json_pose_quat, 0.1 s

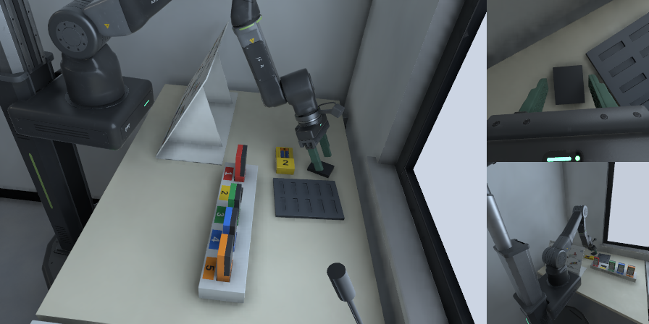R 699 19 37, 45 -15 -88, -31 -95 0, 61. Base. Camera 593 -806 675, -11 76 -64, 98 19 5
{"arm": {"position": [0.699, 0.019, 0.037], "rotation": [0.038, 0.958, -0.154, 0.239], "gripper": 0.061}, "base": [0.000, 0.000, 0.000]}

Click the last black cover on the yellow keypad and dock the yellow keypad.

{"arm": {"position": [0.699, 0.019, 0.030]}}
